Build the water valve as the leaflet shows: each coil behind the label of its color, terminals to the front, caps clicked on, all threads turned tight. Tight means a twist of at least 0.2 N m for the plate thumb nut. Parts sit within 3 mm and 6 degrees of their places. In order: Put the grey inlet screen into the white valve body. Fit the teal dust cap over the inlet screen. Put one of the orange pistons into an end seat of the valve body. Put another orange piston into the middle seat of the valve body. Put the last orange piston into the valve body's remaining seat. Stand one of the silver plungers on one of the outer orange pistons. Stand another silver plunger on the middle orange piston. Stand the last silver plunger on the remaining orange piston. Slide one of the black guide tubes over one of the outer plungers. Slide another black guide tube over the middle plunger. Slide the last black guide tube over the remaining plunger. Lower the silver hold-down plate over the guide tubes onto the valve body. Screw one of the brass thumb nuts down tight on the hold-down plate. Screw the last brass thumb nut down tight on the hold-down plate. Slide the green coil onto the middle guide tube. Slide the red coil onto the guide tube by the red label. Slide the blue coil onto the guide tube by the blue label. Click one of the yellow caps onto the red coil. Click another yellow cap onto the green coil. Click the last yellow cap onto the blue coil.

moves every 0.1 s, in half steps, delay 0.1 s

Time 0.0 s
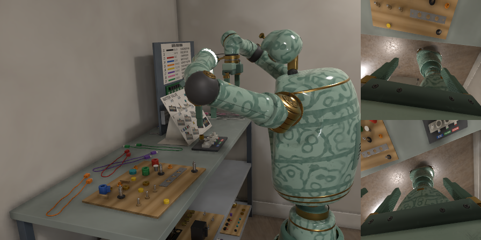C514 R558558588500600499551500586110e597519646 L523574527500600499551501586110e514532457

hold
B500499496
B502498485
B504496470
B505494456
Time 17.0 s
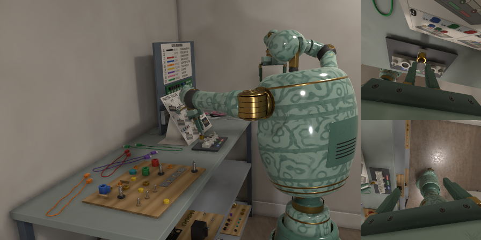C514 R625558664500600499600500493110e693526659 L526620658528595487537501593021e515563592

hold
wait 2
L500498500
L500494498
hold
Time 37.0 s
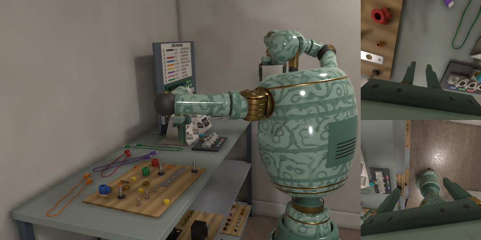C514 R625558664500600499600500493110e693526659 L498616602500600501537499593027e486555533

L455498405
L455500405
L457504407
L464514426
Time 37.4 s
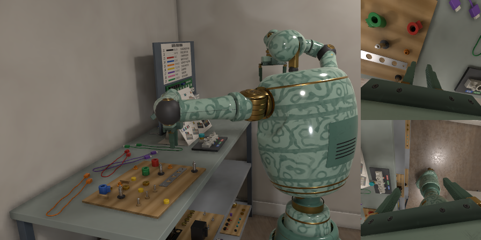C514 R625558664500600499600500493110e693526659 L488616582500600501537499593027e489558511

L475524449
L488526472
L496522491
L499512498
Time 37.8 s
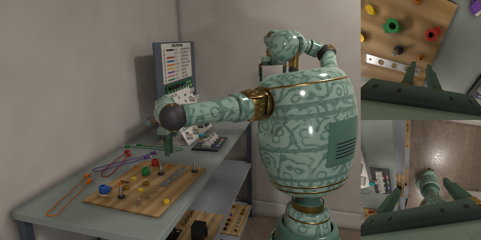C514 R625558664500600499600500493110e693526659 L484621572500600500537500593027e492561501

hold
L500500498
hold
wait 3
L502512500
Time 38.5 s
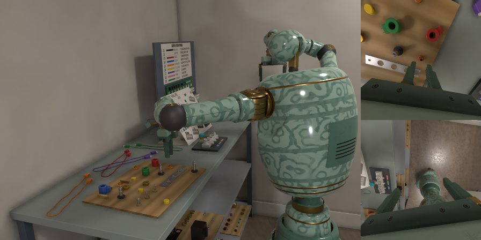C514 R625558664500600499600500493110e693526659 L484622572500600500537500593027e492561501

L502526500
L500530500
L500530500
L502530500
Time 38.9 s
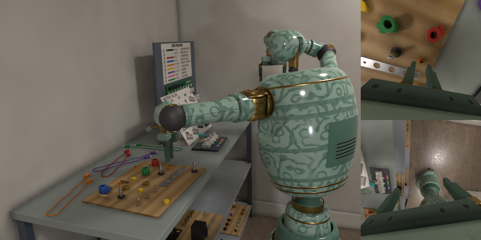C514 R625558664500600499600500493110e693526659 L484627572500600500537500593027e492562501

L500528500
L500522500
L500514500
L500506500
